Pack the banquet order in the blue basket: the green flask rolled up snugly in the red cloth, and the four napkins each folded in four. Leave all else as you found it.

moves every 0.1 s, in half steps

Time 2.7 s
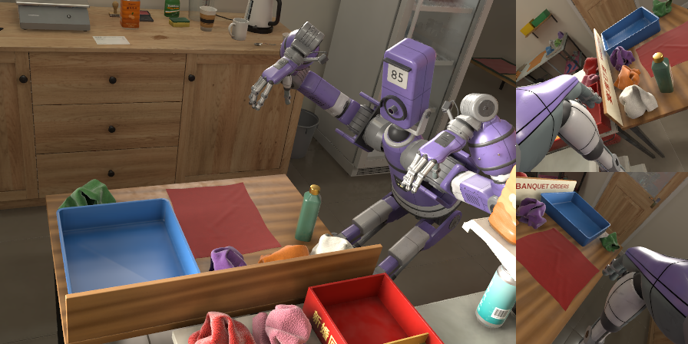C531 R538661619500600500417500444096t515488623i521606624m504606625r487607622e559661690 L632661534500600500583500556096t515512623i521394624m504394625r487393622e696670532

hold
R500496500 L500496500
R502484501e501490498 L502484501e502486501
R503470503e503476497 L503470503e505472504
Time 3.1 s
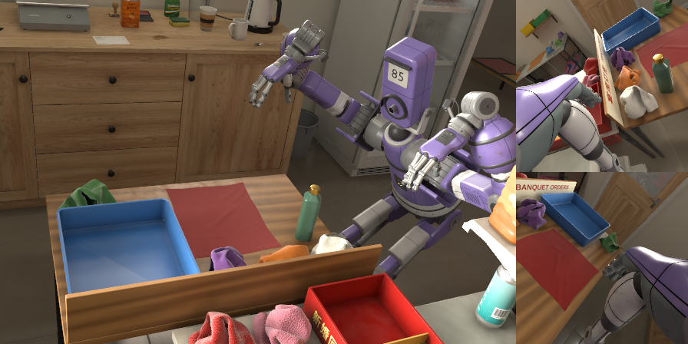C531 R539659619500600500417500444096t515488623i521606624m504606625r487607622e559660690 L632658534500600500583500556096t515512623i521394624m504394625r487393622e696669532

R503458503499500502500e506462500 L503458503499500502500e505460504
R502450501e510454498 L502450501e500454506
R500446500e511452494 L500448500e495454506
R500454500e508458494 L500454500e495458503
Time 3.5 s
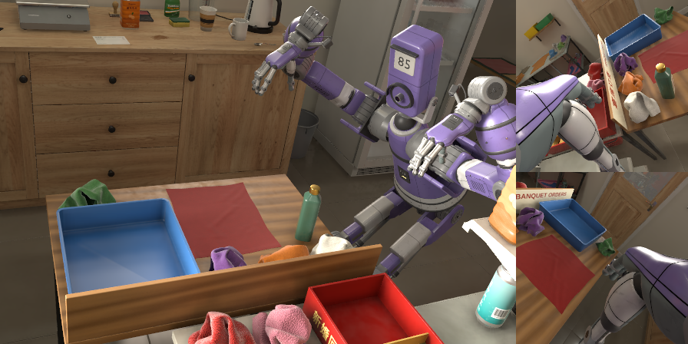C531 R539648619500600500417500444096t515488623i521606624m504606625r487607622e561651689 L632648535499600500583501556096t515512623i521394624m504394625r487393622e696660533

R500458500e507458498 L500458500e499460504
R500460500e508458499 L500458500e502460504
R500460500e508460499 L500460500e499462504
R500466500e506466500 L500468500e500468503
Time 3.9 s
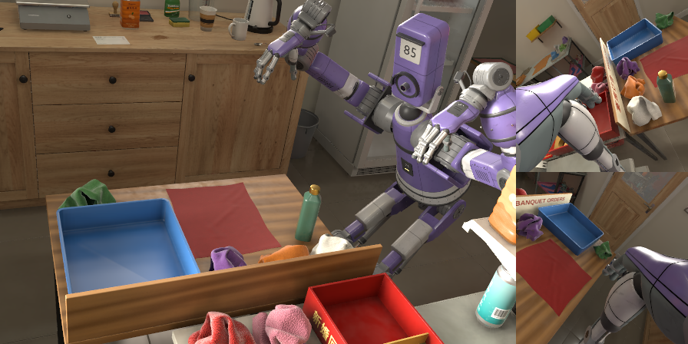C531 R539640619499600500417499444096t515488623i521606624m504606625r487607622e562642689 L632640535499600500583501556096t515512623i521394624m504394625r487393622e695652534

R498466499e506466500 L498468499e502466501
R500462500e506462500 L498462499e502462504
R500464500e506462500 L500462500e502462504
R500464500e506462500 L500462500e500464503
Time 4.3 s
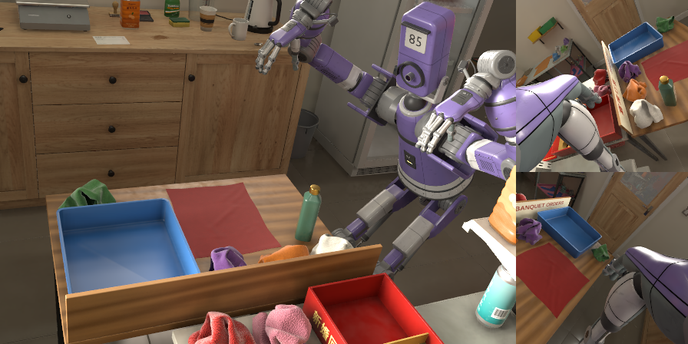C531 R539632619499600500417500444096t515488623i521606624m504606625r487607622e564635689 L632632535500600500583501556096t515512623i521394624m504394625r487393622e696644535

R498462499e507460498 L498462499e500462503
R498460499e507460498 L498460499e499460504
R498464499e505464497 L500464500e500464503
R498464499e504462498 L500464500e500464503
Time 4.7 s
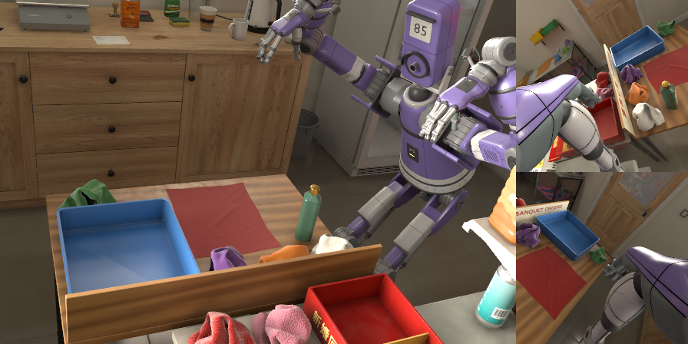C531 R539624619499600500417499444096t515488623i521606624m504606625r487607622e565627689 L632624535500600500583501556096t515512623i521394624m504394625r487393622e695636536

R498470499e504464501 L498468499e503464503
R498480499501500498500e500472503 L497478497501500498500e504472501
L498494499
hold
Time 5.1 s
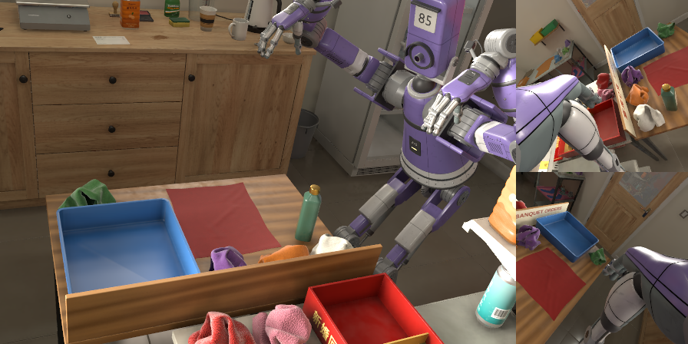C531 R539621619500600501417500444096t515488623i521606624m504606625r487607622e565621689 L632621534500600500583500556096t515512623i521394624m504394625r487393622e696631536

hold
hold
R500498500
L500498500
B500498501
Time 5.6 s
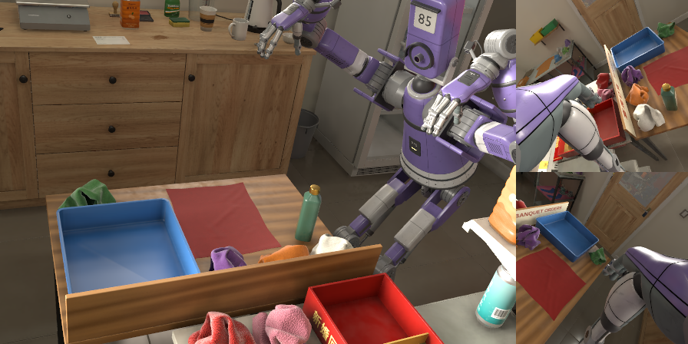C531 R538621619500600500417500444096t515488623i521606624m504606625r487607622e565622689 L632621534500600500583500556096t515512623i521394624m504394625r487393622e696631536

B501496504
B501492506
B502489509
B502486511
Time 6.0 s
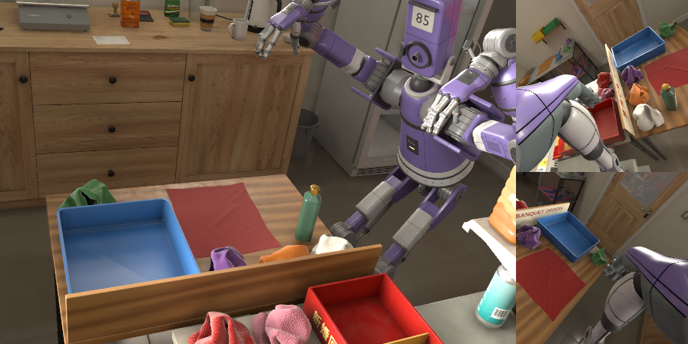C531 R537621618500600501418500442096t515488623i521606624m504606625r487607622e563622689 L632621536500600500581500558096t515512623i521394624m504394625r487393622e696631538

B503484514
B503481516
B504478518
B505475520
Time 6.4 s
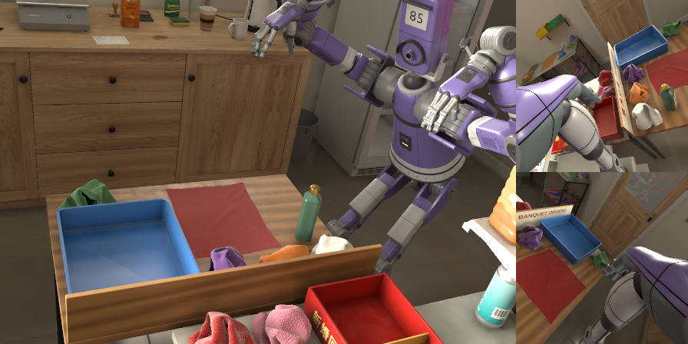C531 R534621617500600501421500438096t515488623i521606624m504606625r487607622e556622689 L632621540500600500579500562096t515512623i521394624m504394625r487393622e696631545

B505473522
B505471523
B506468526
B506466528
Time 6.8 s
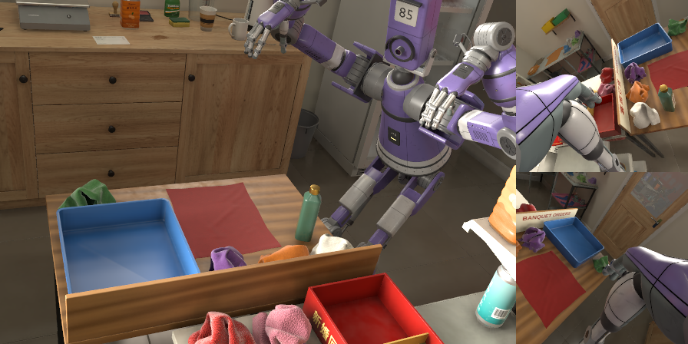C531 R528621616500600501426500433096t515488623i521606624m504606625r487607622e546622689 L632621546500600500574500567096t515512623i521394624m504394625r487393622e695631554

B506465529
B507464530
B507463531
B508461532
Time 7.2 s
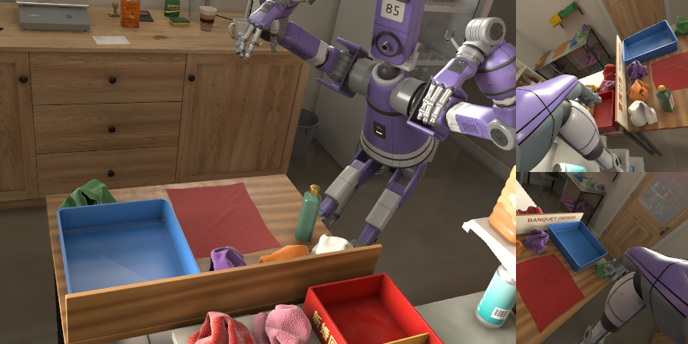C531 R522621614500600501432500427096t515488623i521606624m504606625r487607622e533622688 L631621552500600500568500573096t515512623i521394624m504394625r487393622e694631567

B508460533
B508459533
B507459534
B507459534
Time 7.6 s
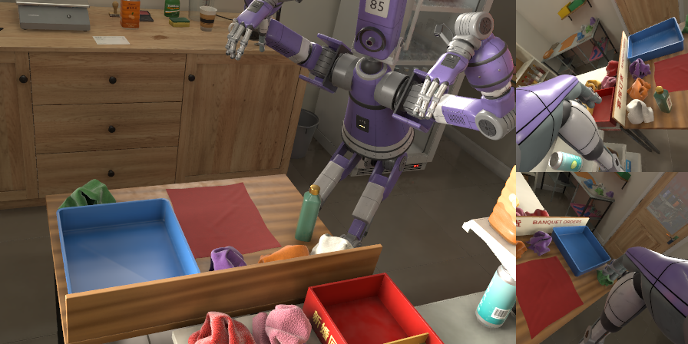C531 R515621611500600501438500421096t515488623i521606624m504606625r487607622e519622686 L630621559500600500561500579096t515512623i521394624m504394625r487393622e690631580

B508459534
B508459533
B508459533
B508459534
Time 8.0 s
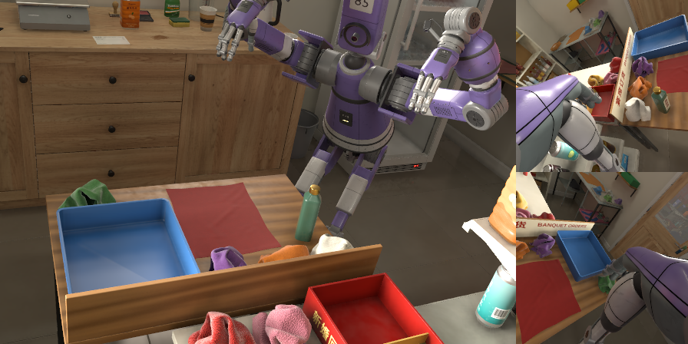C531 R508621607500600501447500415096t515488623i521606624m504606625r487607622e505622682 L627621568500600500552500585096t515512623i521394624m504394625r487393622e686631594

B508460533
B507462532
B507462531
B507464530
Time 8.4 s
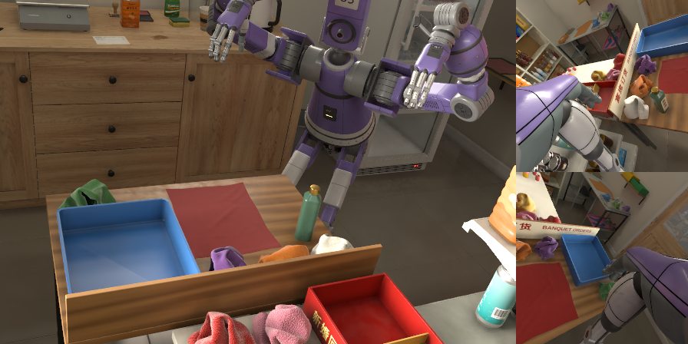C531 R502621602500600501455500411096t515488623i521606624m504606625r487607622e492622677 L624621575500600500544500590096t515512623i521394624m504394625r487393622e680631606

B506466528
B506468526
B505470525
B505472523
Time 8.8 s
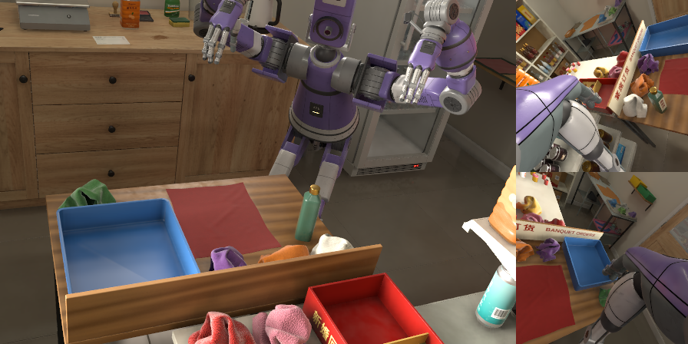C531 R497621598500600501462500407096t515488623i521606624m504606625r487607622e482622672 L622621580500600500538500593096t515512623i521394624m504394625r487393622e675631616

B505474521
B504477518
B503479517
B503482515
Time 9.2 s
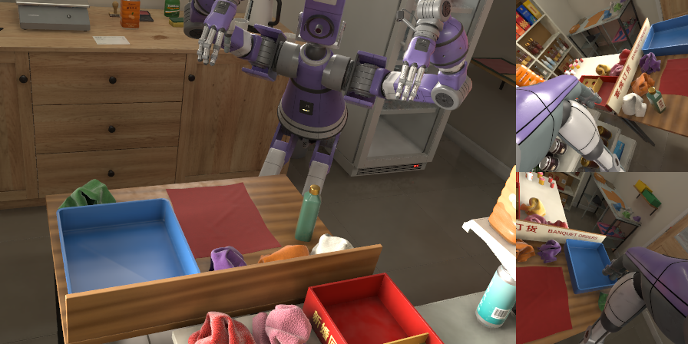C531 R494621596500600501467500406096t515488623i521606624m504606625r487607622e474622668 L619621584500600500533500595096t515512623i521394624m504394625r487393622e670631623

B503485512
B502489509
B501492507
B501494505
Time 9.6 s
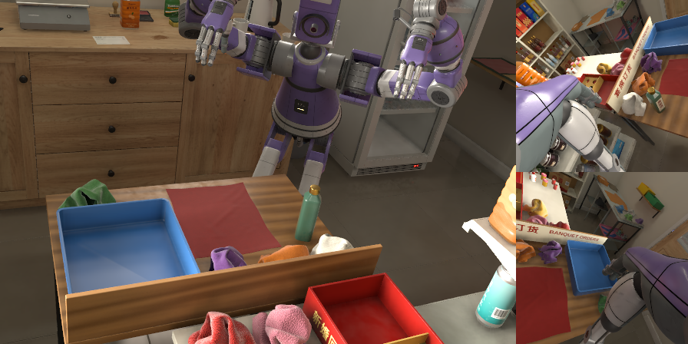C531 R493621594500600500470500405096t515488623i521606624m504606625r487607622e471622666 L618621585500600500530500595096t515512623i521394624m504394625r487393622e668631626

hold
hold
hold
hold
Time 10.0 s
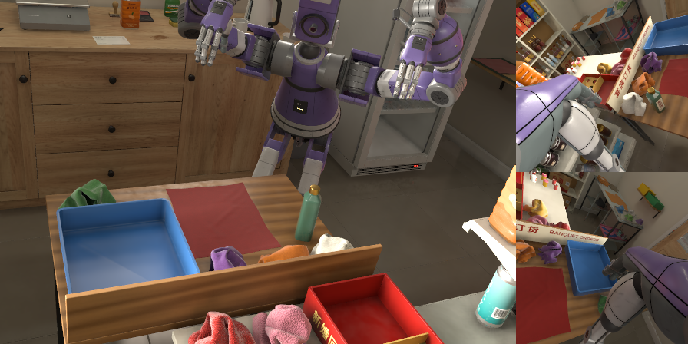C531 R493621594500600500470500405096t515488623i521606624m504606625r487607622e470622666 L618621585500600500530500595096t515512623i521394624m504394625r487393622e667631626

hold
hold
hold
B500498502
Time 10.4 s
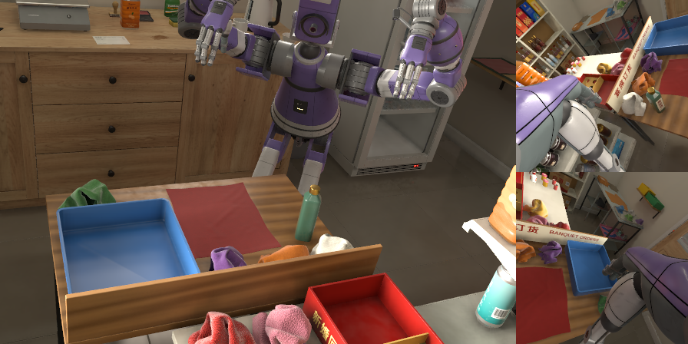C531 R492621594500600500470500405096t515488623i521606624m504606625r487607622e470622666 L618621585500600500530500595096t515512623i521394624m504394625r487393622e667631626

B501495504
B502492507
B502489509
B503486512
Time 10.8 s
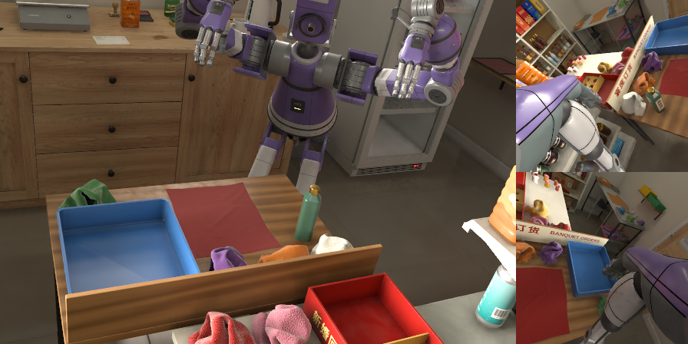C531 R491621592500600501472500404096t515488623i521606624m504606625r487607622e468622664 L617621587500600500528500596096t515512623i521394624m504394625r487393622e666631628

B503483514
B504480517
B504477519
B505474522
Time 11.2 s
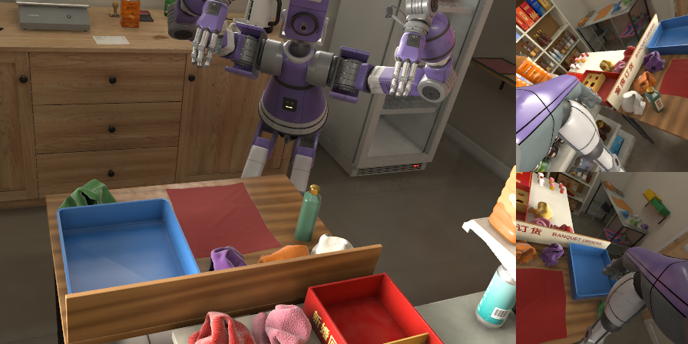C531 R489621589500600500477500403096t515488623i521606624m504606625r487607622e462622660 L615621590500600500523500597096t515512623i521394624m504394625r487393622e662631633

B506473523
B506471525
B506469526
B507466528
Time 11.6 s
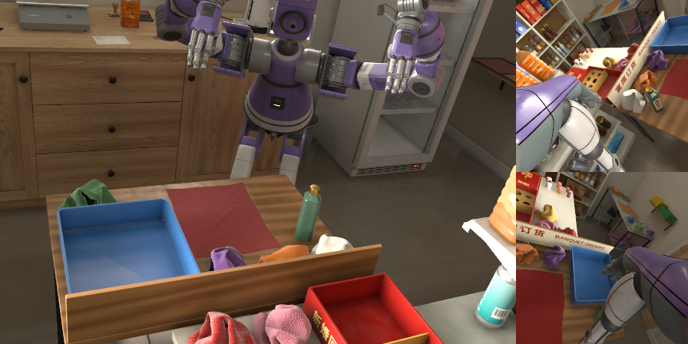C531 R487621585500600501483500401096t515488623i521606624m504606625r487607622e455622653 L612621594500600500517500599096t515512623i521394624m504394625r487393622e655631641

B508465530
B508464531
B508462532
B508461533
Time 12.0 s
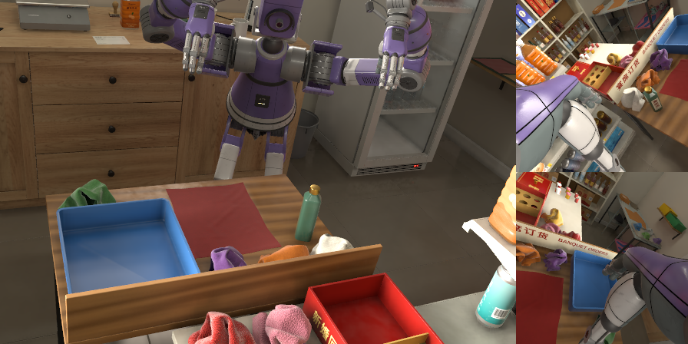C531 R483621578500600500493500400096t515488623i521606624m504606625r487607622e445622643 L607621599500600500507500600096t515512623i521394624m504394625r487393622e646631649

B508460534
B509459535
B509459535
B509459535
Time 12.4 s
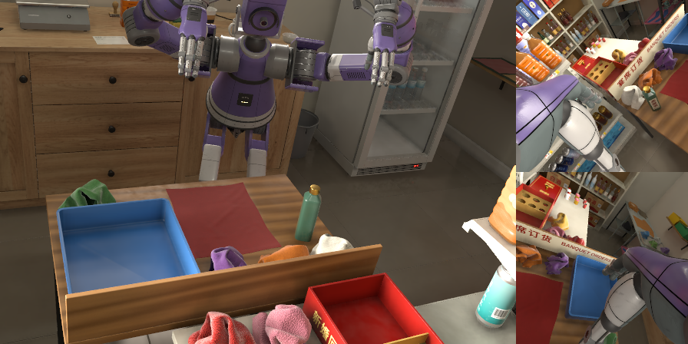C531 R480621571500600500502500400096t515488623i521606624m504606625r487607622e436622632 L602621603500600500498500600096t515512623i521394624m504394625r487393622e635631658

B508459535
B509458536
B509458535
B509459534
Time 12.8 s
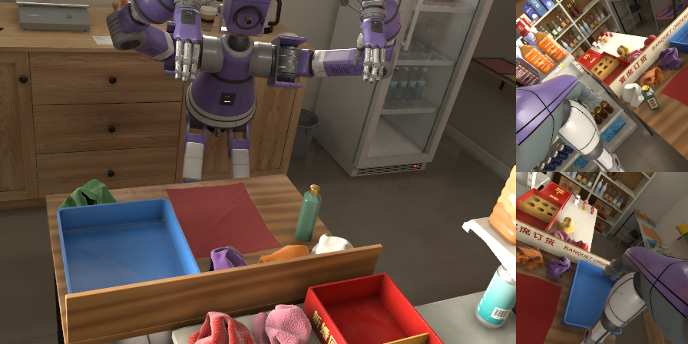C531 R477621563500600500513500401096t515488623i521606624m504606625r487607622e428622619 L594621608500600500487500599096t515512623i521394624m504394625r487393622e624631665

B508460533
B508462532
B508463532
B507465530
